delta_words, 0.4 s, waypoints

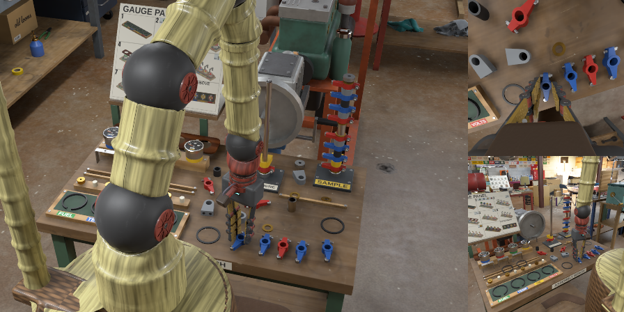R 34 996 1044, 0 100 0, 84 0 -54, 26. Camera 1806, 1 59 81, 100 -2 0

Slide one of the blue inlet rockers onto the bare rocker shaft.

R right 18 up 117 away 63 cw 16 close 11
